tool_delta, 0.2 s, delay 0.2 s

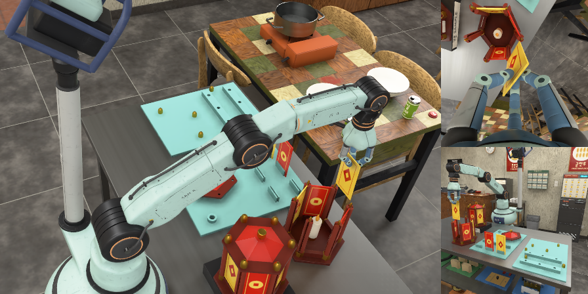R 464 1016 1035, 9 100 4, 90 -9 43, 0, tips 0 -9 146, 5 4 146, -6 4 146. Base. Camera 2186, 5 69 72, 100 -8 0

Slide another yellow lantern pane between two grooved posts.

R500505512500500500507t500515492i482489487m517489488 B500500500
